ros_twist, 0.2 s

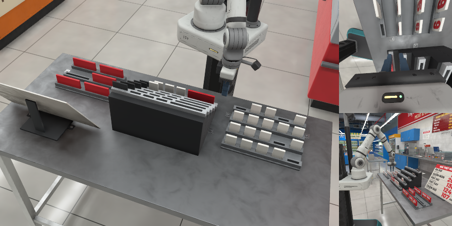R 401 322 124, 0 0 -100, 94 34 0, 20. Base. Camera 1303 768 957, -56 -44 -70, -64 77 3

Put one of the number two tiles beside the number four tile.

twist: {linear: {x: -0.067, y: 0.220, z: -0.038}, angular: {x: 0.00, y: 0.00, z: 0.00}}
gripper: {position: 0.020}
cmd_vel: {linear: {x: 0.000, y: 0.000}, angular: {z: 0.00}}
